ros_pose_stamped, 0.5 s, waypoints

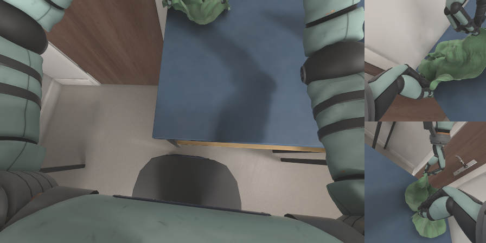R 682 -68 898, 1 1 -100, 34 94 1, 0, tips 12 37 104, 18 42 105, 3 36 103. L 686 95 889, 2 0 -100, -99 11 -2, 0, tips 12 -32 105, 19 -42 105, 2 -39 105. Base. Head 6 54. Camera 239 7 1148, 25 6 -97, 9 -99 -4
right_pose: {position: {x: 0.6816, y: -0.0676, z: 0.8976}, orientation: {x: 0.175, y: 0.985, z: 0.005, w: 0.003}}
right_gripper: {position: 0.0000}
right_thumb: {thumb_x: 0.0116, thumb_y: 0.0366, thumb_z: 0.1039}
right_index: {index_x: 0.0180, index_y: 0.0420, index_z: 0.1055}
right_middle: {middle_x: 0.0035, middle_y: 0.0361, middle_z: 0.1028}
left_pose: {position: {x: 0.6859, y: 0.0949, z: 0.8893}, orientation: {x: -0.667, y: 0.745, z: -0.006, w: 0.007}}
left_gripper: {position: 0.0000}
left_thumb: {thumb_x: 0.0120, thumb_y: -0.0323, thumb_z: 0.1052}
left_index: {index_x: 0.0187, index_y: -0.0418, index_z: 0.1054}
left_middle: {middle_x: 0.0024, middle_y: -0.0394, middle_z: 0.1046}
base: {forward: 0.0000, left: 0.0000, turn_left: 0.000}
head: {pan: 0.101, tilt: 0.949}

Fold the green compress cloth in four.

right_pose: {position: {x: 0.6472, y: -0.0907, z: 0.9162}, orientation: {x: 0.236, y: 0.972, z: 0.015, w: 0.005}}
right_thumb: {thumb_x: 0.0166, thumb_y: 0.0637, thumb_z: 0.0890}
right_index: {index_x: 0.0155, index_y: 0.0218, index_z: 0.0947}
right_middle: {middle_x: 0.0044, middle_y: 0.0321, middle_z: 0.1003}
left_pose: {position: {x: 0.6542, y: 0.0785, z: 0.9137}, orientation: {x: -0.648, y: 0.762, z: -0.011, w: 0.014}}
left_gripper: {position: 0.0001}
left_thumb: {thumb_x: 0.0167, thumb_y: -0.0645, thumb_z: 0.0883}
left_index: {index_x: 0.0145, index_y: -0.0204, index_z: 0.0939}
left_middle: {middle_x: 0.0045, middle_y: -0.0311, middle_z: 0.0999}
